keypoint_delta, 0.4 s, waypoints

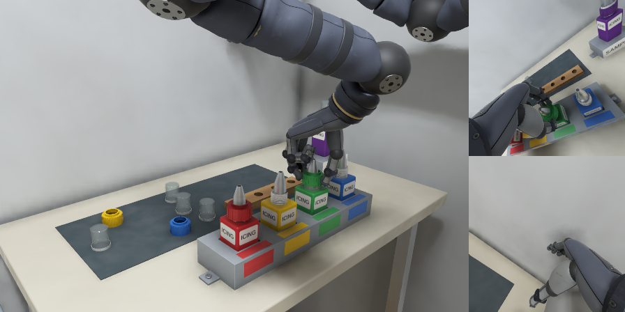R 35 60 957, 0 100 0, -70 0 72, 96, tips 15 -12 123, 21 106 124, 4 106 125, -13 107 122, -28 104 102. L 139 270 649, 0 100 0, 74 0 -67, 31, tips 16 -24 124, 24 -69 125, 6 -70 125, -10 -40 65, -21 -39 59. Camera 374, 0 34 94, 100 0 0

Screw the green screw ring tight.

R500500500499499499499499499 L499500499464500500537501501t500484496i499508498m500509497r500500496l501499496
